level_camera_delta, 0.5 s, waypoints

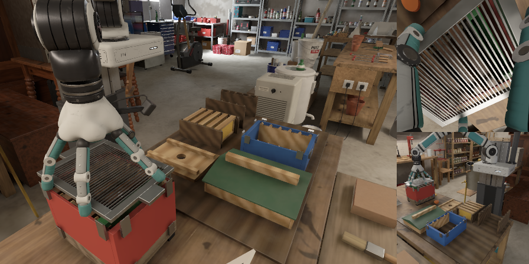R -179 280 365, 0 100 0, -54 1 -84, 158, tips 0 -92 146, 112 -37 130, 53 74 146, -53 74 146, -111 -36 131. Base. Camera 467, 0 47 88, 100 -1 0

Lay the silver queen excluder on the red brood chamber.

R500518500500500500493t500525506i502500498m496484504r505483505l498499499 B500500500
